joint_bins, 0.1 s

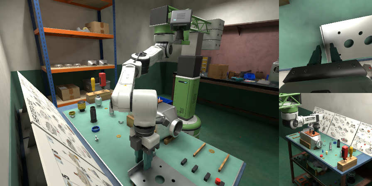R joints -14 80 -102 31 -85 75 -134, 877 371 37, 0 0 -100, 0 100 0, 30. Torso joints 377. Base. Camera 1144 631 407, -65 -70 -30, -74 68 2

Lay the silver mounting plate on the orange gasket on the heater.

128 128 128 128 128 128 128 1 128 128 128 128
